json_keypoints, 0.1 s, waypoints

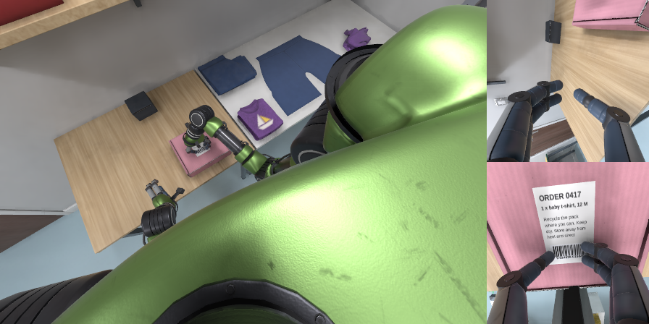R 459 -30 875, 1 0 -100, -2 -100 0, 40, tips 0 -29 146, 12 28 147, -12 28 146. L 363 198 971, 88 12 -45, -45 -7 -89, 16, tips 0 17 145, 12 -16 146, -12 -16 146. Base. Camera 73 -28 1630, 26 -18 -95, -56 -83 0
{"right": {"points": [458.4, -29.9, 995.4, 459.9, -0.2, 875.4, 458.8, -60.0, 875.5], "thumb": [0.0, -29.0, 145.7], "index": [11.5, 27.7, 146.6], "middle": [-11.5, 28.1, 146.4]}, "left": {"points": [256.6, 184.3, 1025.5, 354.7, 197.1, 955.3, 370.8, 199.5, 987.5], "thumb": [0.0, 17.3, 145.1], "index": [11.5, -15.8, 146.4], "middle": [-11.5, -15.9, 146.1]}, "base": [0.0, 0.0, 0.000]}

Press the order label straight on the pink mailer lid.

{"right": {"points": [458.9, -29.7, 994.1, 459.4, -0.5, 873.9, 458.8, -60.8, 874.3], "thumb": [0.0, -30.5, 145.6], "index": [11.5, 28.7, 147.3], "middle": [-11.5, 27.9, 146.8]}, "left": {"points": [258.6, 184.4, 1026.1, 356.1, 196.3, 954.9, 372.4, 198.6, 986.7], "thumb": [0.0, 17.9, 145.1], "index": [11.5, -16.2, 146.4], "middle": [-11.5, -16.1, 146.0]}, "base": [0.0, -0.9, 0.000]}
